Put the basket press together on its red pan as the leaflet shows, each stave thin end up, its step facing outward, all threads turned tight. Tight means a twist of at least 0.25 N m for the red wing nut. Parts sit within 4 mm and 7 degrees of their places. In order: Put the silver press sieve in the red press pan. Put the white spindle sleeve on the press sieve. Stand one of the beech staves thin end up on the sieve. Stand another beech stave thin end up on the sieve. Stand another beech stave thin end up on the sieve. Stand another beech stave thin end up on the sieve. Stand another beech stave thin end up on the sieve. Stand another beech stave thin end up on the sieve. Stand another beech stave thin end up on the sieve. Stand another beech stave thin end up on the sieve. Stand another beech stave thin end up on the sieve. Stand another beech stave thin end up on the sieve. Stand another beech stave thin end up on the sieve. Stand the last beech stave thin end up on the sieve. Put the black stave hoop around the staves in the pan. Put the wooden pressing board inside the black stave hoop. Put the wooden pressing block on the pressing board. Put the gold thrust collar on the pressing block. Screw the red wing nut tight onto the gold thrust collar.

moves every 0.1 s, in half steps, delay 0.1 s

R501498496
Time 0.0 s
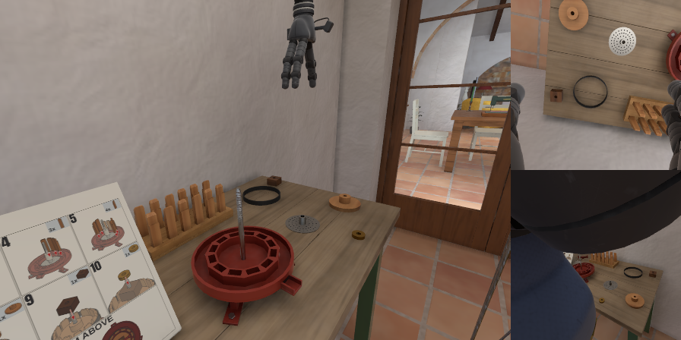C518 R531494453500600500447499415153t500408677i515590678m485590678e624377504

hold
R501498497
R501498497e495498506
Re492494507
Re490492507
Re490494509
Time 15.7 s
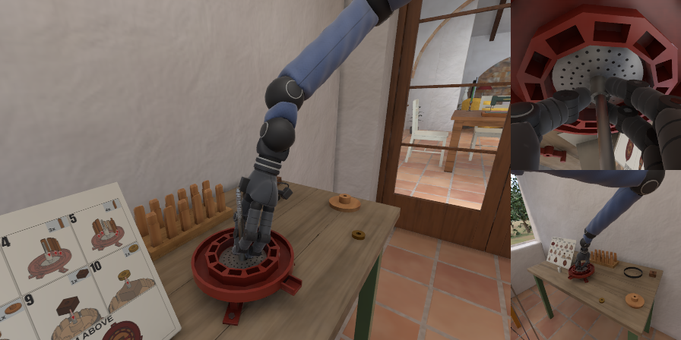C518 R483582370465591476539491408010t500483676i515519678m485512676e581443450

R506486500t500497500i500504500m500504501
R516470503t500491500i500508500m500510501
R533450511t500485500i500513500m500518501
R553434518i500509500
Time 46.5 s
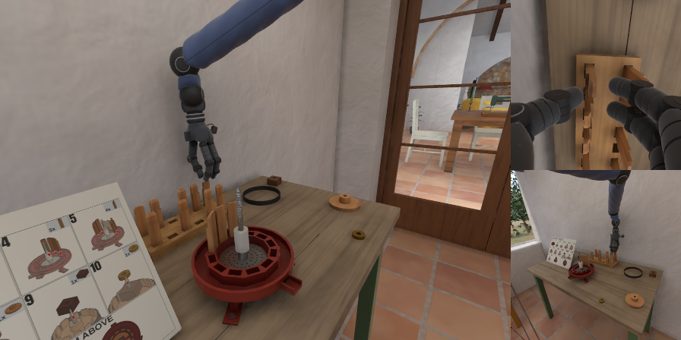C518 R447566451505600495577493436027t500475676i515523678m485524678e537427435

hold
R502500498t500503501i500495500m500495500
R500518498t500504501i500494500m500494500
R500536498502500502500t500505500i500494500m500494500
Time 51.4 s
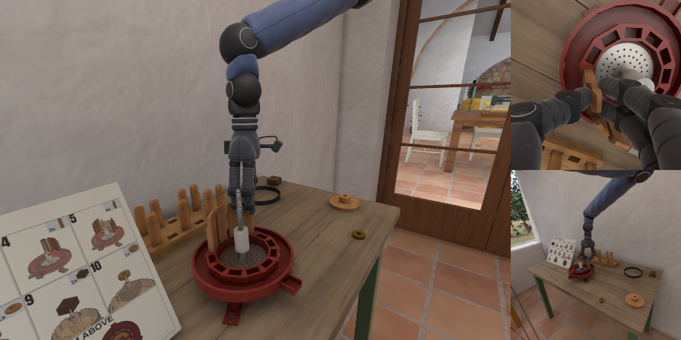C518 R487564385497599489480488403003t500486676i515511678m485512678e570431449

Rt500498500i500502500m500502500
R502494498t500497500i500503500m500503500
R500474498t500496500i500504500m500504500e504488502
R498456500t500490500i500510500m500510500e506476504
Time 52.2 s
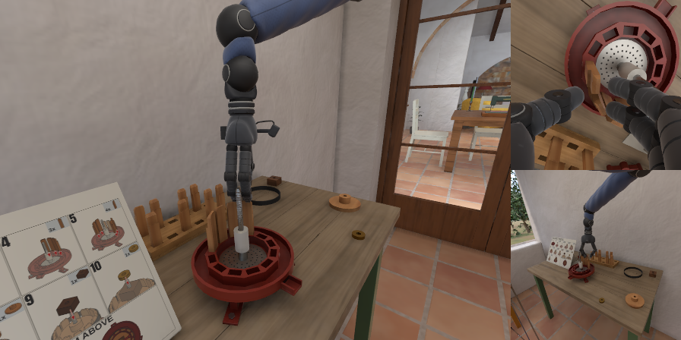C518 R485554388497599488487488402026t500475676i515523679m485523679e571426450

R424516595506434500500e437490481
R422526600506430500500e429492475
R422526600506430502500e431496473
R428526595506432504500e429500471
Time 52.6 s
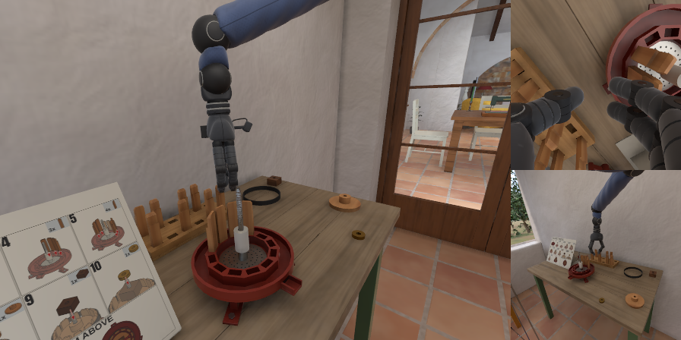C518 R470557407503599490532490406027t500475676i515524679m485524679e559423446

R438526587506438504500
R445522577506448504500
R464522552506464504500
R477516529504478504500
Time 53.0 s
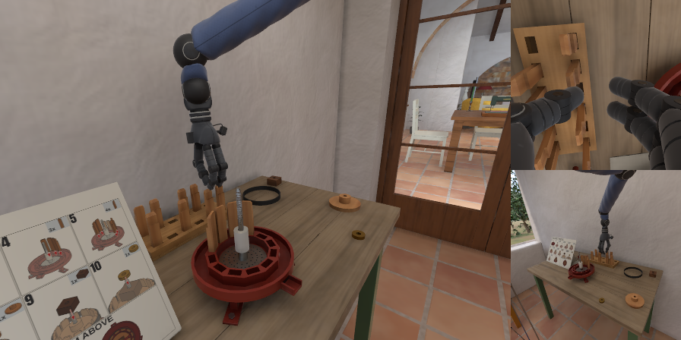C518 R456563427505600494570492429027t500475676i515524679m485524679e546423440

R492508510
hold
hold
hold
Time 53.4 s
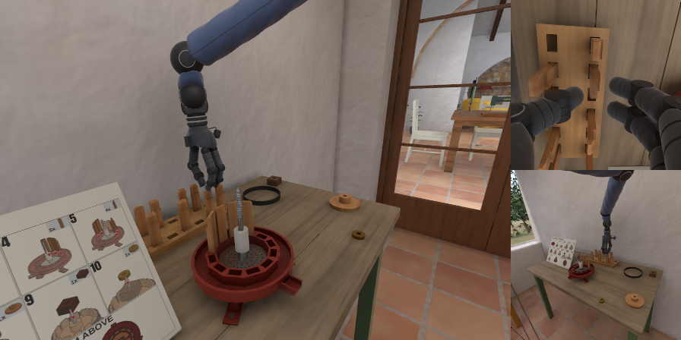C518 R453566431504600496577494436027t500475676i515524679m485524679e543424439

R500518496t500504500i500495499m500495499
R500536496t500505500i500494499m500494499
R502538496t500505500i500494500m500494500
R502526498502500500500t500505500i500495500m500495500
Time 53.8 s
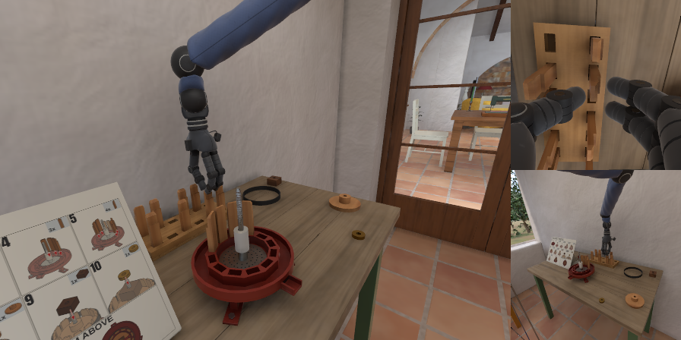C518 R452570431504600496577494436020t500478676i515520678m485521678e542427438

R504512498t500505500i500495500m500495500
R502502498t500505500i500495500m500495500
Rt500505500i500495500m500495500
R502492498t500505500i500495500m500495500
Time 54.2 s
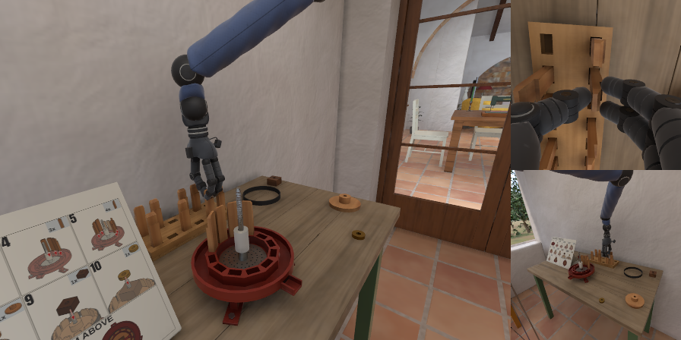C518 R452574431504600497577495436008t500484676i515514678m485515678e541429437

R502476498t500502499i500498499m500498499
R506456496500496500500t500507496i500495497m500494497
R525440483500482500500t500512494i500491496m500491496e521460513
R551436468500462502500t500513494i500490496m500490496
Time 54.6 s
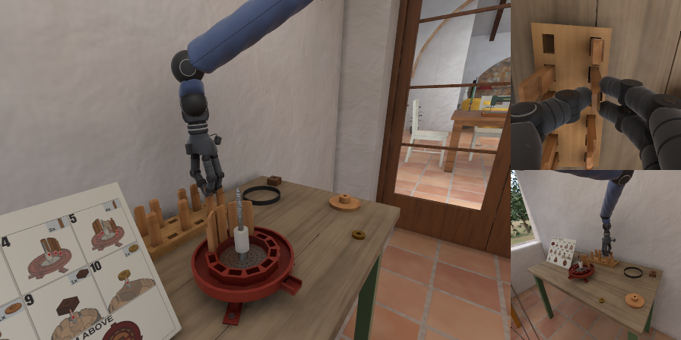C518 R453570431504600497577495437005t500485677i515513678m485513678e542427438

R578442452502442502500
R599454441500426502500
R607466435500418500500m500490496
R605472433500418500500e579500530
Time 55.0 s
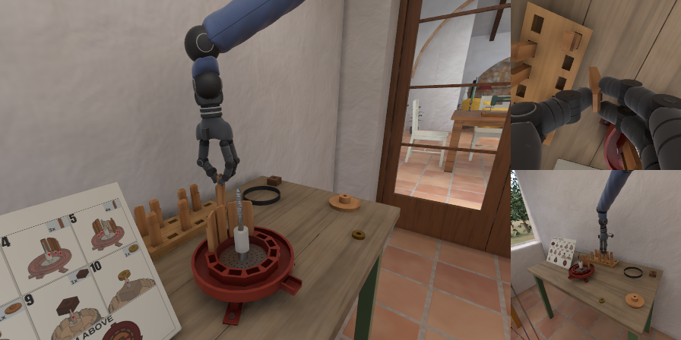C518 R468558422502600500596498472004t500486676i515512678m485513678e556416445

R599476428498418502500e577508525
R595480422498418502500e565500519
R576480409498418500500e530492509
R558486397496422500500e502496500
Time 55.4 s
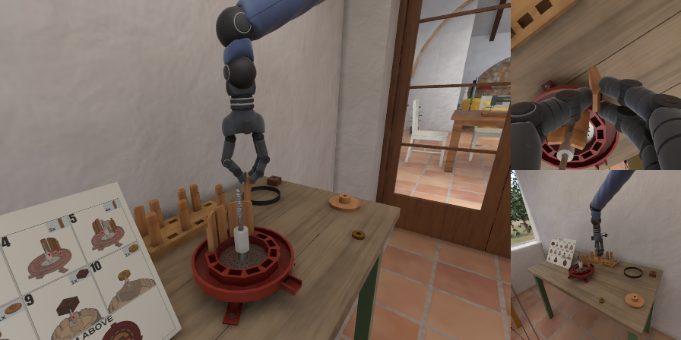C518 R489553407499600501595500532004t500486676i515512678m485513678e572415450

R530494397496434500500e476496493
R510500407498450500500
R499508438498470498500
R501514470498486498500
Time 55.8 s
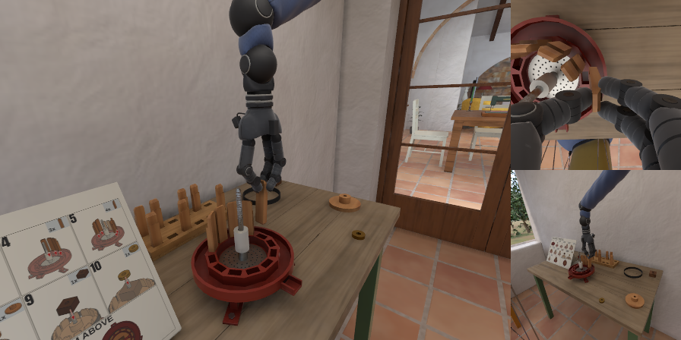C518 R496552387498600500569501573004t500486676i515512678m485513678e567414449

R504510490498494500500
hold
hold
hold
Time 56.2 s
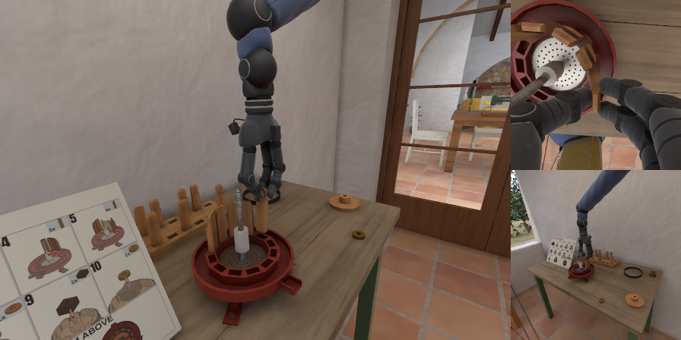C518 R496554383499600499563501578004t500486676i515512678m485513678e565415448

hold
hold
R498508498502508498500
R498516498502514498500
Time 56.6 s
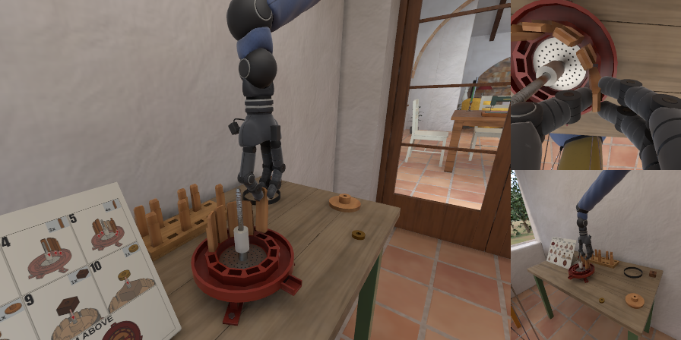C518 R496554383499600499563502577004t500486676i515512678m485513678e565415448

R498522496502510500500
R500520496
R502518496494500506500
R502518496487500513500
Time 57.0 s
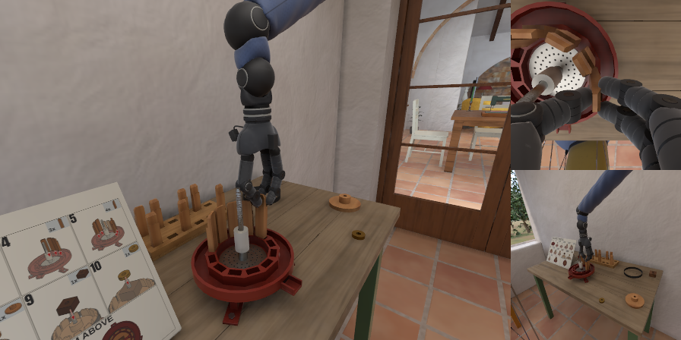C518 R496559383500600500568500573004t500486676i515512678m485513678e562417447

R504518498485500517500
R502514496485500517500
R500506496488500511500
hold
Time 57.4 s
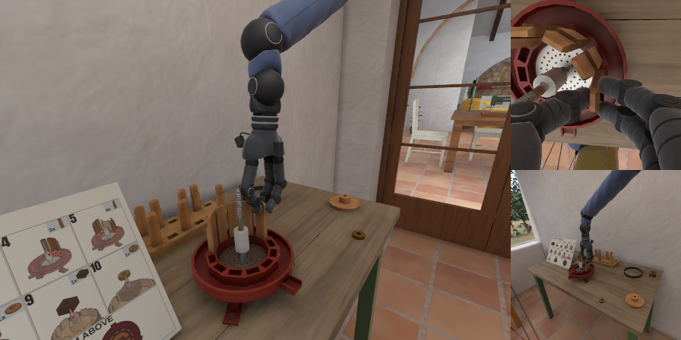C518 R496563383491599490568513573004t500486676i515511677m485512678e573422451

R498498496498500502500
hold
Rt500510496i500494498m500493498
Rt500503498i500498499m500498499
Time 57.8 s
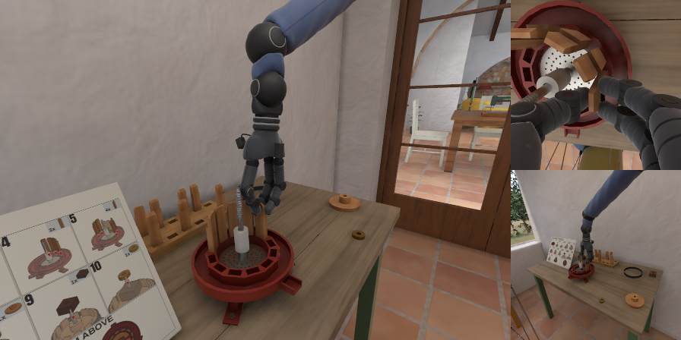C518 R495564382489599488567516572004t500486676i515511677m485512677e576422451

Rt500499500i500501500m500501500
Rt500498500i500502500m500502500
R502494496t500498500i500504500m500504500
R502476496t500497500i500504500m500504500
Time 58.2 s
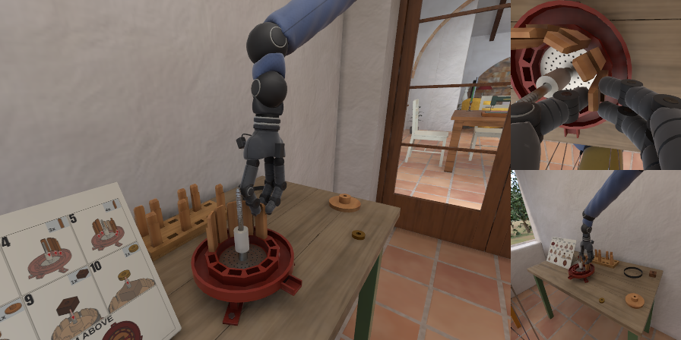C518 R495564383488599488567517572008t500483677i515513677m485513678e576422451

R500458498t500492499i500509500m500509500e512478503
R490448506502508500500t500493500i500508501
R475452517502518498500
R446468540504536494500i500503500
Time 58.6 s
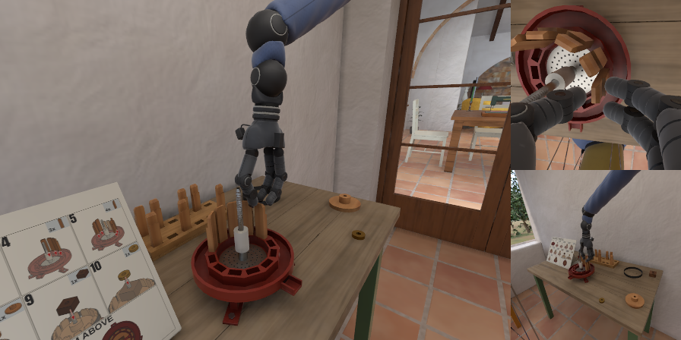C518 R494557383488599488569517571022t500476676i515521678m485521677e578418452

R421486560506552492500
R403502570506564492500i500501500e429498481
R399510577506568492500e421502475
R399512579506568492500e415510472
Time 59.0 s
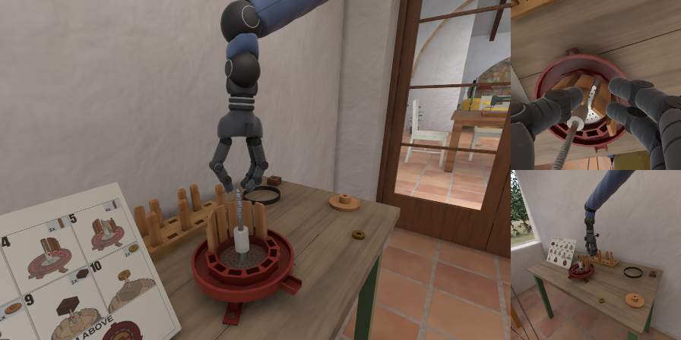C518 R479554395490599495590511543026t500475677i515523678m485523678e568417449

R401516576504568490500e416520468
R401518574504568492500e410522462
R403520574502566492500
R405518572502564492500
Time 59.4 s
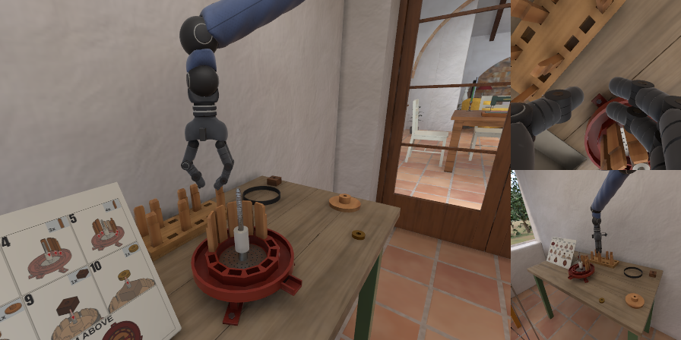C518 R458558412497600499600503494026t500475677i515524678m485523678e550419442

R411522570500560492500
R415516564500556494500
R428516557500550496500
R452512538500534498500
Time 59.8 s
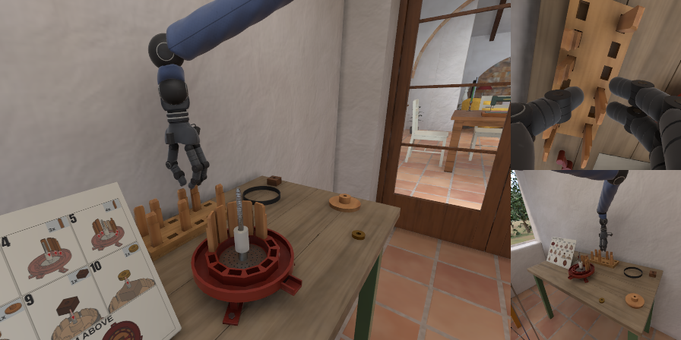C518 R438562427503600497587496451026t500475677i515524678m485523678e532427432

R475510521502518500500
R492504506502508502500
R500498500
hold
